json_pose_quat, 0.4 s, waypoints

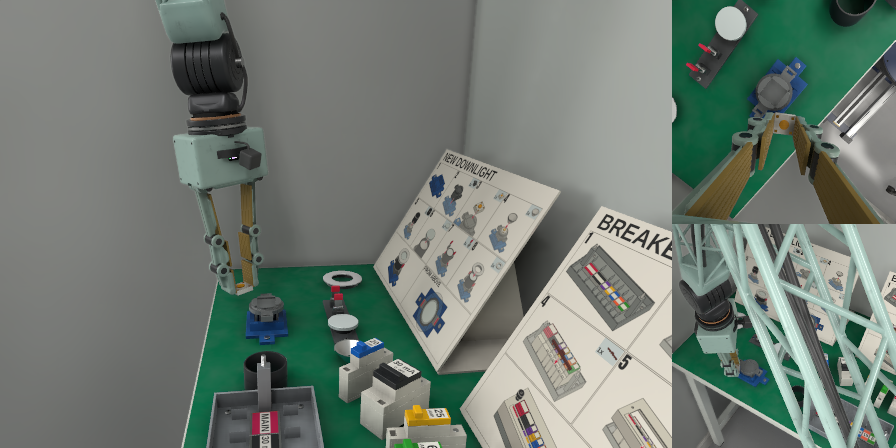R 640 -361 84, 0 -9 -100, -52 85 -8, 29. Base. Camera -162 -405 399, 95 -14 -27, -15 -99 1
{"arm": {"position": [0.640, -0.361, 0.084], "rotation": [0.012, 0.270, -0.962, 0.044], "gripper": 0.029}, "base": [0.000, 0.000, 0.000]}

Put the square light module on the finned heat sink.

{"arm": {"position": [0.620, -0.399, 0.091], "rotation": [0.001, 0.040, -0.999, 0.006], "gripper": 0.027}}
